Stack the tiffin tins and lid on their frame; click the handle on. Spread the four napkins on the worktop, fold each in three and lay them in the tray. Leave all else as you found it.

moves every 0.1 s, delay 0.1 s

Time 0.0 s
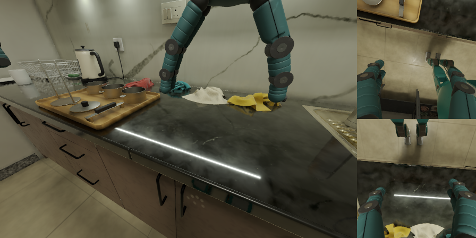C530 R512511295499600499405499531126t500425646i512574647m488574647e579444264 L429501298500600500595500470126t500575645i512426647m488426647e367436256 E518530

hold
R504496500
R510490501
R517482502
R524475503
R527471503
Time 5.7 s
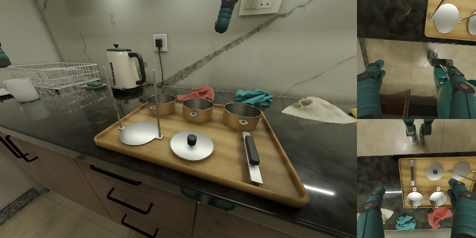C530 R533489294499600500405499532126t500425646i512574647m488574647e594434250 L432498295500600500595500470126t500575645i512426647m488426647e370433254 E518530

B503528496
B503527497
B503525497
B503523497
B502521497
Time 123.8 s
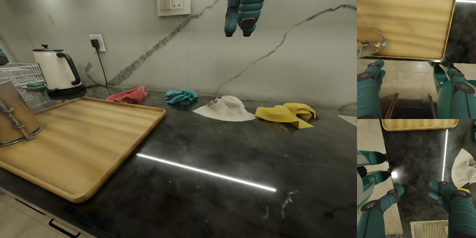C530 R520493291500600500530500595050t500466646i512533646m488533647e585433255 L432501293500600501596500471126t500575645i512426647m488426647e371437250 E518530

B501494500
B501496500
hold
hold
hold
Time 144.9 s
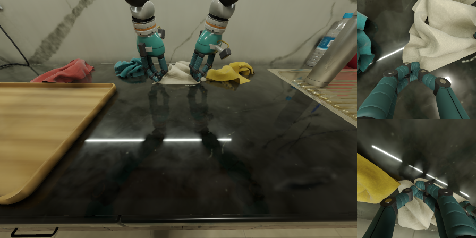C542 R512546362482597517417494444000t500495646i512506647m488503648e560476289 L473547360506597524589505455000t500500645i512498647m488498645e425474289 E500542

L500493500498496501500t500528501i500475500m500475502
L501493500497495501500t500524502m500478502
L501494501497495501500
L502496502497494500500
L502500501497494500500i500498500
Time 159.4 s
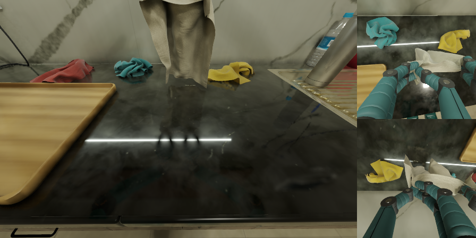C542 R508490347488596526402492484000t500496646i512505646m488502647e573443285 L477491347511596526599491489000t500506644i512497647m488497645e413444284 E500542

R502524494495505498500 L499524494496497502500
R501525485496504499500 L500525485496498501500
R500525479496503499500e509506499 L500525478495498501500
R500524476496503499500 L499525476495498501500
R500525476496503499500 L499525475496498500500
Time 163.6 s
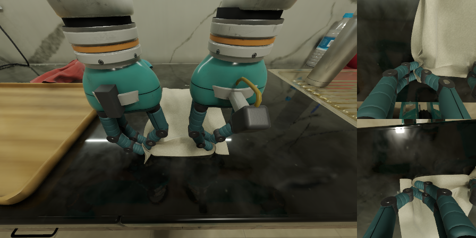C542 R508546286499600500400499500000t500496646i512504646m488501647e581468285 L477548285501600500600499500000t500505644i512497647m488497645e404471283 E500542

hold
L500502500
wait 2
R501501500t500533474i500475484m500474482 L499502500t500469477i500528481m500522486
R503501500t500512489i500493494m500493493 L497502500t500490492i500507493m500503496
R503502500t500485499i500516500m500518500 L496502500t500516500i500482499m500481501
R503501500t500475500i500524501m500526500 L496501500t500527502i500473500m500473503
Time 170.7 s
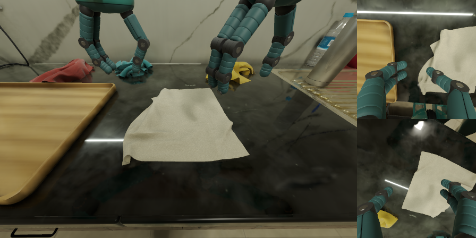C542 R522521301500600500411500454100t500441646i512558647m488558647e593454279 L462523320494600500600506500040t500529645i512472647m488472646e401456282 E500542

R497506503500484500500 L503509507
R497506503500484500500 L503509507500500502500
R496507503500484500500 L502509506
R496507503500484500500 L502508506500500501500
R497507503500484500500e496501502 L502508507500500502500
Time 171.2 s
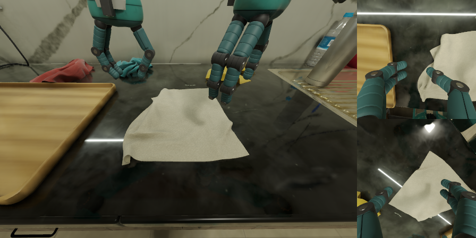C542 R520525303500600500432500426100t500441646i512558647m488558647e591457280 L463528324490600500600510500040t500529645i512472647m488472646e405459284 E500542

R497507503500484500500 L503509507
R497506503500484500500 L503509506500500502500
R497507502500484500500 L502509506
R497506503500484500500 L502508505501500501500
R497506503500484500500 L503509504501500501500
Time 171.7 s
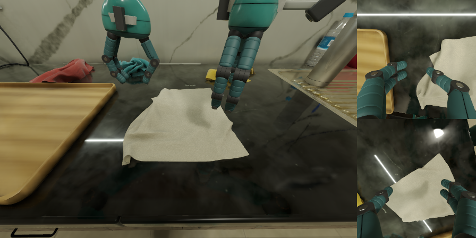C542 R518529305500600500458500409100t500441646i512558647m488558647e589459282 L464533327487599499599513500040t500529645i512472647m488472646e410462286 E500542

R497507503500484500500 L503510504500500501500
R497508503500484500500 L503510503
R497510503500485500500 L504510501
R497514502500488500500 L503510501
R498522501500493500500 L503509500
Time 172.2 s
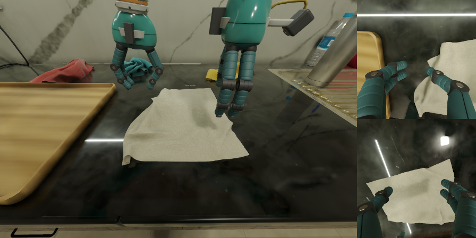C542 R517533306500600500485500401100t500441646i512558647m488558647e587462283 L466538328486599500599514500040t500529645i512472647m488472646e414465287 E500542

R500527500 L502507500
R500524500 L502505500
R500517500500500500500 L501504500
R500509500
hold
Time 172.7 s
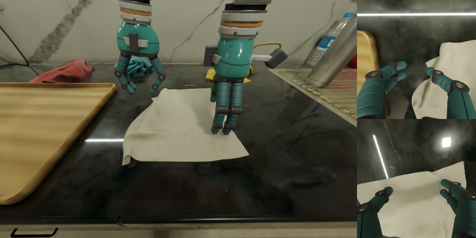C542 R516544307500600499491499400100t500441646i512558647m488558647e585469283 L467542328486599500599514500040t500529645i512472647m488472646e415467287 E500542

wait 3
L500501500
L500503501
R500501500 L500505501500499499500
R500502500 L500506501500499497500
R500502500 L500506502500500497500
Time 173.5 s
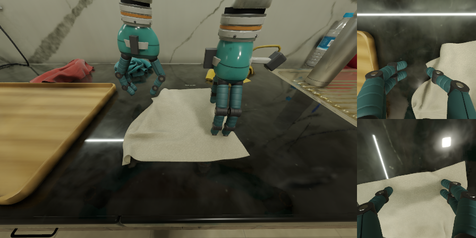C542 R516545306500600500491499400100t500441646i512558647m488558647e585469283 L467543329486599500599514500040t500529645i512472647m488472646e415468287 E500542

L499506501500500498500
R500501500 L500504501500500498500
L500503501
R500501500
hold
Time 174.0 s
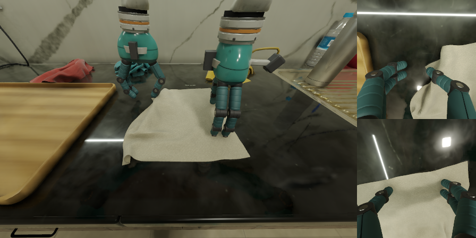C542 R516546306500600499491499400100t500441646i512558647m488558647e585470283 L467546329491600500600509501040t500529645i512472647m488472646e413470287 E500542

hold
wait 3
R500501500 L500501500
R500502500 L500502500
R500502500 L500503500
R500502500 L499503500
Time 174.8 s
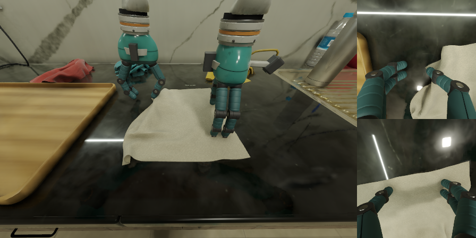C542 R516547306500600499491499400100t500441646i512558647m488558647e585470283 L467546329491600500600509501040t500529645i512472647m488472646e414470287 E500542

R500503500 L499502500
R500503500 L500502500
L500503500
hold
Ri500499500m500499500 L499503500500500500500
Lt500501501
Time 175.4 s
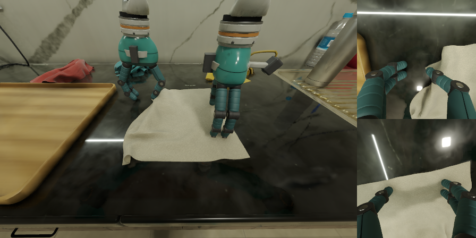C542 R516547307499600499491499400100t500441646i512558647m488558646e585471283 L467547330491600500600509501039t500528645i512472647m488472646e414471287 E500542

L499502500
R500502500 Lt500502501
Rt500499500
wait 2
R501502500 L499502501t500502501
R503502500m500499501 L499502502
R505501500 L499501504t500502501
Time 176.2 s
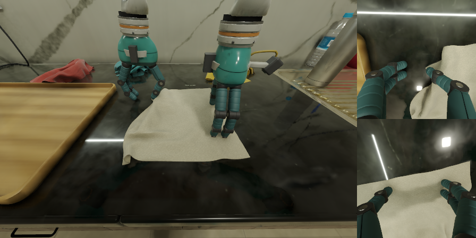C542 R516547307499600499491499400101t500440646i512558646m488558646e585471283 L466547330492600500600508500039t500529645i512472647m488472646e413471287 E500542

R508502500t500501500 L498502506t500502501
R509502500 L498502507
R510502500 L498502507
R509502500 L498502507
R509502500 L498502508
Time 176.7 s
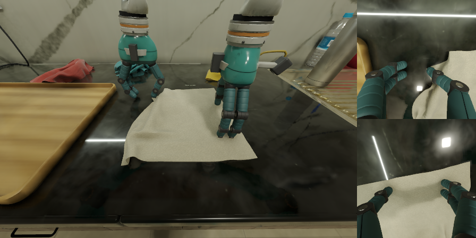C542 R520547306499600499491499400100t500441646i512558646m488559647e588470282 L466547332492600500600508500040t500530646i512472647m488472646e414471287 E500542

R510502501 L498502508
R510503501 L498502507
R509502500 L499502507
R509502500m500497500 L498502507
R509503500 L498502507t500500499
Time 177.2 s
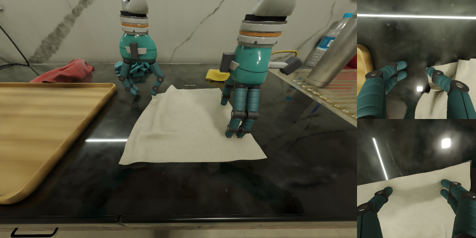C542 R524547307499600499491499400100t500441646i512558646m488559647e592470280 L465547335491600500600509500041t500530646i512472647m488472646e416471287 E500542

R510503500 L498502507
R510502500 L498502507
R510502500 L498502507
R509503500 L498502507t500499501
R509503500 L498502507
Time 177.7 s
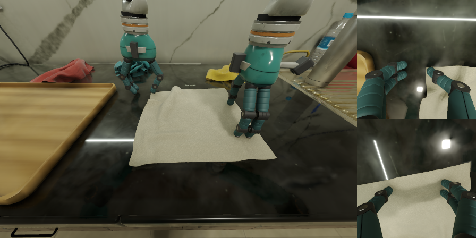C542 R529547306499600499491499400100t500441646i512558646m488557646e595469278 L464547339491600500600509500040t500530645i512472647m488472646e418471288 E500542

R508503500 L499502506
R507502500i500500501m500499501 L499502505
R505502500 L498502504
hold
Lt500501500
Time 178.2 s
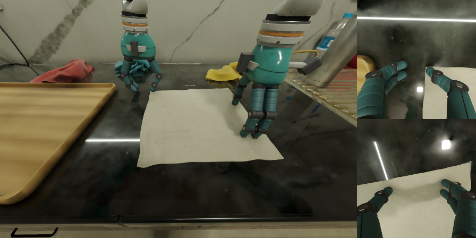C542 R532547307499600499491499400100t500441646i512559647m488558647e598469277 L464547341491600500600509500039t500529646i512472647m488472646e419472288 E500542

Ri500499500
hold
Rt500508500i500493500m500492500 L500499501500499500500t500495500i500505500m500505500
R501500500t500512500i500489500m500489500 L500492501500497499500
R501496500i500489500m500489500 L500483500501494499500t500495500i500505500m500505500
R501493500t500507500i500489500m500488500 L500478499501492498500t500495499i500504499m500503499
R500490500t500504500i500489500m500488500 L501482499500489498500t500486496i500511497m500510497
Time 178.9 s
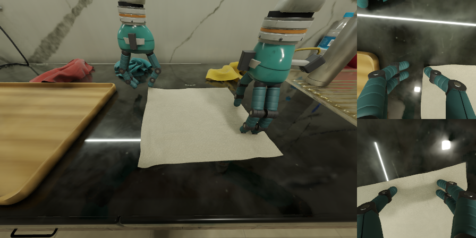C542 R532546306500600499491499400079t500452646i512548647m488548647e598468276 L463542341493600500600507507030t500524645i512477647m488477646e418470288 E500542

R500488500t500504500i500488500m500488500 L503491498500486499500t500499500i500501500m500501500
R500488502t500506500i500488500m500488500 L504496498500483499500t500503501i500498501
R500489504t500508500i500488500m500488500 L504497497500483499500
R500491507500499500500t500510500i500488500m500488500 L504498497500483500500
R499493509t500512500i500489500m500494500 L504498497500483500500
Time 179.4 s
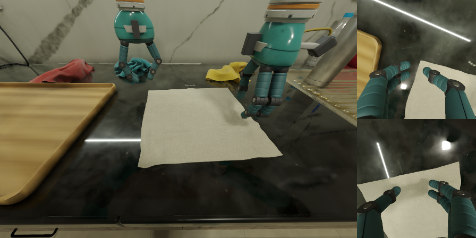C542 R532539308500600500491500400054t500460646i512532647m488530647e598465276 L465538340495600499594505535026t500522645i512479647m488479646e416467287 E500542

R499495511500499500500t500512500i500494500m500494500 L504498497500483499500
R500496514500499499500t500512500i500496500m500496500 L504497497501483499500
R499497514t500515496i500487496m500486496 L504498497501483500500
R499497514500499500500t500503500i500498500m500498500 L504498498500483500500
R500498514500498500500t500508498i500494499m500494499 L504498497500483499500
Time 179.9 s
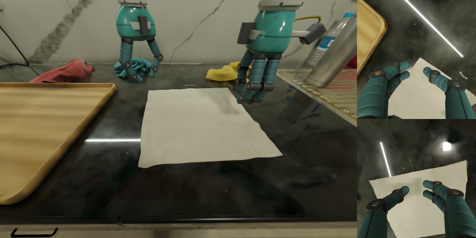C542 R532537315500600500493500400022t500479644i512518645m488518645e596464278 L467536339496600499577503564027t500523645i512478647m488479646e416466288 E500542

R500498514t500497502i500505502m500505502 L504497497500483499500
R499497513500499500500t500498501i500504501m500504501 L504498497500483499500
R499496514500499500500 L504498497500483500500
R500497514501498500500i500502500 L504498497500483500500
R500497514 L504498497500483499500
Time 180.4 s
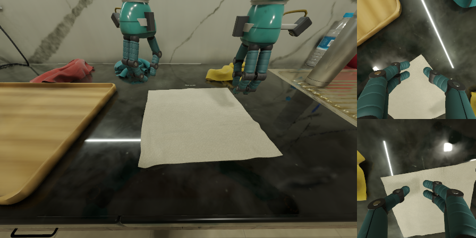C542 R532535322500600500496500400027t500477645i512522647m488521647e592464280 L470535337497600499552502585027t500523645i512478647m488479646e417465288 E500542

R499497514500499500500 L504498497501483499500
R499497514500499500500 L504497497501483500500
R499497514500499500500 L504497497500483500500
R500497514500499500500 L504498497500483499500
R500497512e492496504 L504498497500485499500
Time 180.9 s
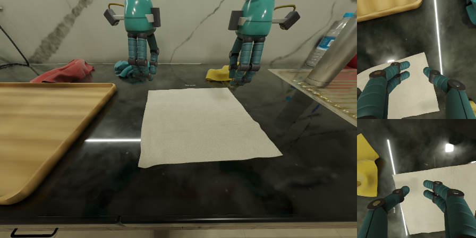C542 R532533330500600500498500400028t500477645i512522647m488522647e588464282 L472533335499600500521500598027t500523645i512478647m488479646e416465288 E500542

R500498510501499499500 L503498498500487500500
R500498509 L502498498500489500500
R500499506500499500500 L502499498500492500500
R499499504 L501499499500495499500
hold
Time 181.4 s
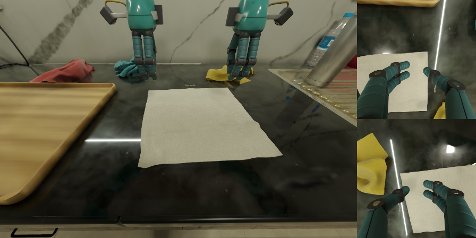C542 R531532335501600500500500400028t500477645i512522647m488522647e585463284 L474532334499600500501500600027t500523645i512478647m488479646e416464288 E500542

R500500500 L500500500500500500500
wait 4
R500501500
hold
hold
hold
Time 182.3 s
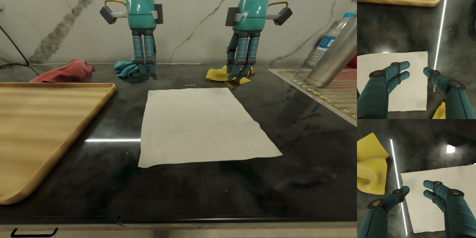C542 R531532335501600501500501400028t500477645i512522647m488522647e584463284 L474532334500600500500500600027t500523645i512478647m488479646e416464288 E500542

R500503500 L499503500
R501505500500499500500 L499506500500499500500
R501508501499498500500 L500509500499498500500
R501510502499498500500 L500511500499498500500
R500513503499498500500 L499514500499498500500
R500515503500498500500 L499516501500498500500
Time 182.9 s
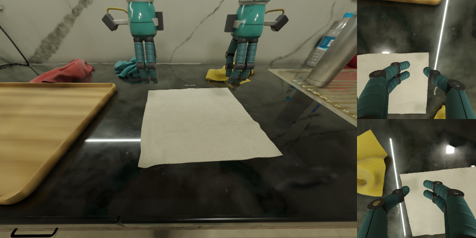C542 R532535336501600499502499400028t500477645i512522647m488522647e584465284 L474536334500600499498501600027t500523645i512478647m488479646e417466288 E500542

R500516503500497500500 L499517501500497500500
R501516503499497500500 L499517500499497500500
R501513502499498500500 L499515500499498500500
R501511502499498500500 L500512500499498499500
R500508501 L500509500
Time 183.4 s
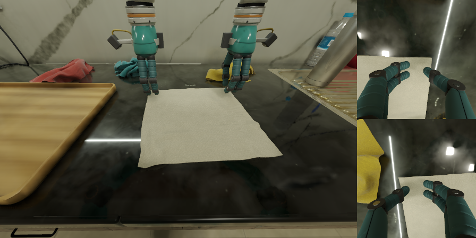C542 R532544337501600498507498400028t500477645i512522647m488522647e581470285 L473544334499600498493502600027t500523645i512478647m488479646e418471288 E500542

R500506501500499500500 L500506500500499500500
R500503501 L500503500
hold
hold
hold
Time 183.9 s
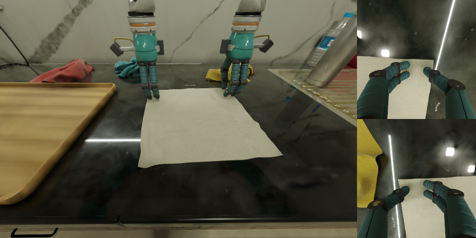C542 R532546338501600498509498400028t500477645i512522647m488522647e580472285 L473547334500600498491502600027t500523645i512478647m488479646e418473287 E500542

R500501500 L499501500
R500502500 L499502500
R500503500 L500503500
R500503500 L500503500
R500504500 L500504500
hold
